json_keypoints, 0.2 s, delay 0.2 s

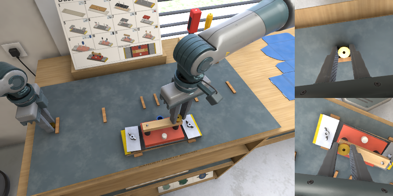R 432 -55 124, 0 0 -100, -21 98 0, 27. L 576 393 34, 0 0 -100, 100 0 0, 27. Base. Camera 161 124 632, 59 -16 -79, -26 -96 0
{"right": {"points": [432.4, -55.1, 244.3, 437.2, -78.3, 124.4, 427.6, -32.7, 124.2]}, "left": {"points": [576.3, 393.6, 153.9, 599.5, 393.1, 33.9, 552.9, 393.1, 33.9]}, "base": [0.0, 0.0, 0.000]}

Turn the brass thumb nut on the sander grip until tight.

{"right": {"points": [433.0, -55.2, 244.8, 419.5, -67.1, 124.9, 445.6, -44.0, 124.7]}, "left": {"points": [576.3, 393.5, 153.9, 593.6, 393.0, 33.9, 558.7, 393.0, 33.9]}, "base": [0.0, 0.1, 0.000]}
